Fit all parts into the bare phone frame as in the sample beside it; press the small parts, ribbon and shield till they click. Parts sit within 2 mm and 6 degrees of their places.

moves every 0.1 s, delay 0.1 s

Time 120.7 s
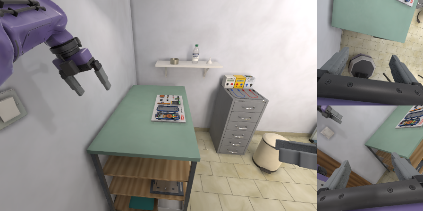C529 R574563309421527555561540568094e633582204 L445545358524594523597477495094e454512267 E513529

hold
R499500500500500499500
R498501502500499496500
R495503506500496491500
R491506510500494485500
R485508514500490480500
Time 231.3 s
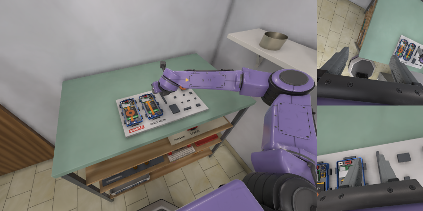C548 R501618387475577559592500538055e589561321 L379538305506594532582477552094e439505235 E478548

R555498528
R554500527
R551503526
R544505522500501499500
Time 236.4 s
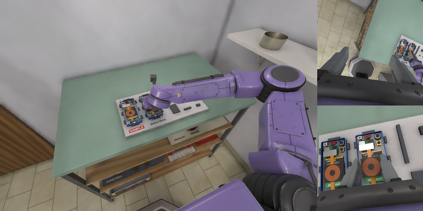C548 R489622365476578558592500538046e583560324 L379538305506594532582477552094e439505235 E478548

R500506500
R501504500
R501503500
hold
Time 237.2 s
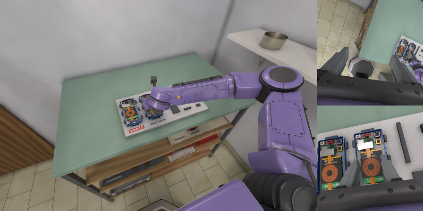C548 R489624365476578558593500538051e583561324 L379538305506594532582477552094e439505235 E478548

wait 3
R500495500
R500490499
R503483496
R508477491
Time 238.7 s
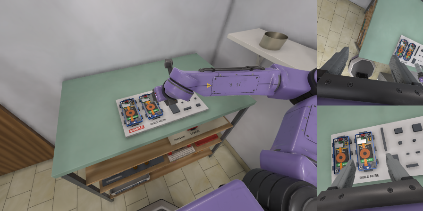C548 R504594350475577559592500538071e602554310 L379538305506594532582477552094e439505236 E478548

R513485487
R508492492
R504497496
hold
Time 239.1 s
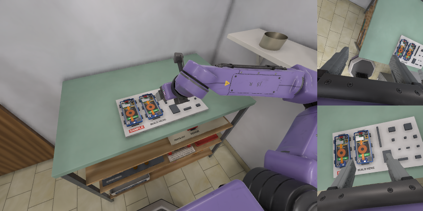C548 R509589345476577559593500538071e606554307 L379538305506594532582477552094e439505236 E478548

hold
hold
hold
hold
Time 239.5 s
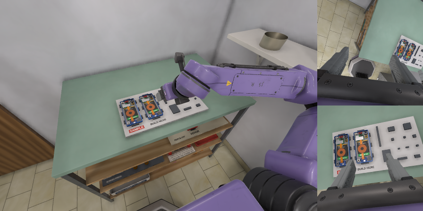C548 R509589345476577558593500538071e606554307 L379538305506594532582477552094e439505236 E478548

hold
hold
hold
hold
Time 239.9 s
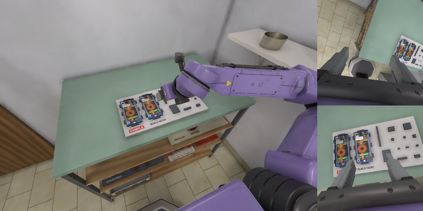C548 R509589345476577558593500538071e606554307 L379538305506594532582477552094e439505235 E478548

done
